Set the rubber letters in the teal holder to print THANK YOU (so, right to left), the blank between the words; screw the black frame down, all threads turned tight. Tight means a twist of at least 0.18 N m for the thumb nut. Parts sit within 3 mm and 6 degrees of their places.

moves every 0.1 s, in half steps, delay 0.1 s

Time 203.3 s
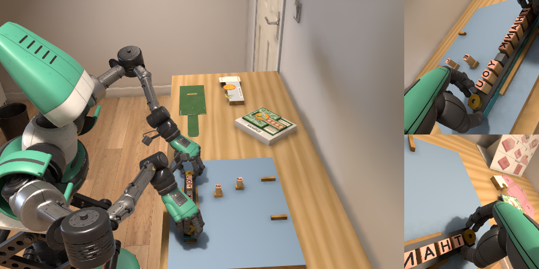C534 R486707435503600497573496432033t514523624i524571625m506571625r490541564l478540558e440643374 L482708498504600498411505546034t516478624i524429625m506428626r490460562l479461558e428641588

R498500499500430500500e441506447 L498498499500430500500t499500500e541484455
R499500497501410498500 L498498496498410499500r500499501
R501498498501400498500 L499498497498398499500r500499501e565482411
R499500497501394498500 L499500497500392500500r500499501
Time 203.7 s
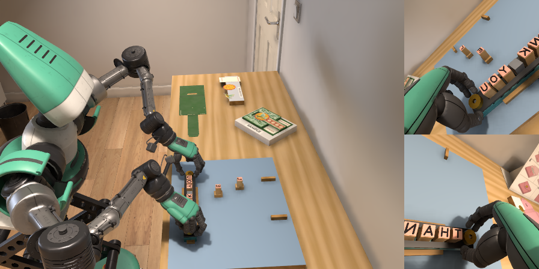C534 R486707435503600499595496469033t514523624i524571625m507571625r490540566l479540559e429645364 L482708498504600500400504505033t515477624i524429625m506429625r490461565l479461559e435639580

R501498498501396498500 L500498500500394500500
R501498498502410497500e438518471 L498498499500410500500r500500501e544506419
R503496499502430497500 L497498501500430500500
R502496501502460497500 L499500502500460500500
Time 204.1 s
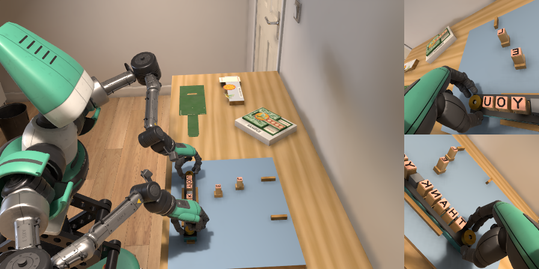C534 R486707435503600501590496543033t514523624i524571625m507571625r490540566l479540559e412651354 L482708498504600503424505435033t515477624i524429625m506429625r490460566l479461559e448639560

L500500500
L500500500
hold
hold
